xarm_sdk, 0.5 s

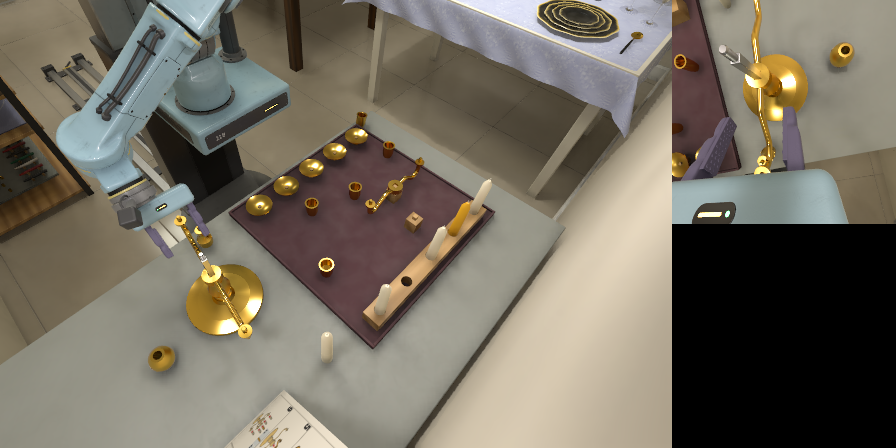R 522 -349 147, 64 -5 -77, -8 -100 0, 58. Camera 942 -390 684, -39 42 -82, 72 70 2
arm.set_servo_cartesian([521.5, -349.4, 147.4, -179.7, -39.9, -4.9])
arm.set_gripper_position(680)

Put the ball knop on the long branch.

arm.set_servo_cartesian([523.1, -385.0, 147.0, -179.7, -36.9, -15.8])
